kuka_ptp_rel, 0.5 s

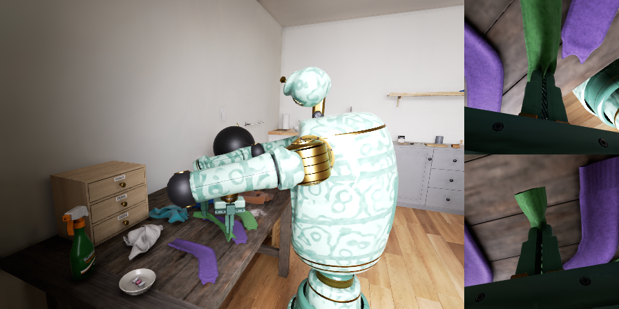R joints 84 7 -87 71 107 -105 99, 532 -5 75, 0 -2 -100, -2 -100 2, 4. L joints 86 30 -98 121 102 -100 67, 373 83 76, 1 -1 -100, -83 -55 0, 3. Torso joints 278. Base. Camera -12 884 539, 41 -89 -19, -91 -42 0

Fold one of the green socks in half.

R: PTP_REL {A1 -1.11, A2 16.28, A3 1.11, A4 12.57, A5 -0.02, A6 0.30, A7 -3.97}
R: GRIP(4.2)
L: PTP_REL {A1 -0.40, A2 -18.43, A3 0.78, A4 -13.44, A5 2.98, A6 -1.55, A7 5.44}
L: GRIP(3.9)
SET_torso({t1 1.2})
